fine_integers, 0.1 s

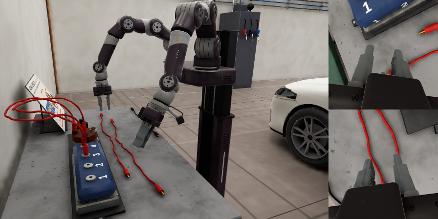R 499 -122 129, -4 20 -98, 98 -19 -8, 32. L 478 465 170, 53 13 -84, -51 -75 -43, 32. Base. Camera 686 1167 510, -37 -88 -29, -92 38 2
49921,-12159,12870,-22823,-18715,-1452,3234,47778,46472,16974,-25903,9212,-6781,3156,0,0,0

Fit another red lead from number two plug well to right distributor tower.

47739,-15870,12523,-23060,-20027,831,3234,46095,48131,15447,-25019,10624,-4535,3156,3,9,1
